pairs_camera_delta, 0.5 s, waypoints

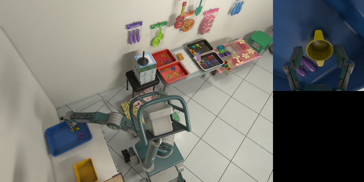R -491 292 1578, -8 52 85, 32 -79 52, 52. Base. Camera 2307, 2 -54 -84

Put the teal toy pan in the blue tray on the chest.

position x=+22 y=-43 z=-77 rotation rx=+0.0 ry=+0.4 rz=-0.3 grip=+6 | base forward=+0 left=+0 turn_left=+0.0
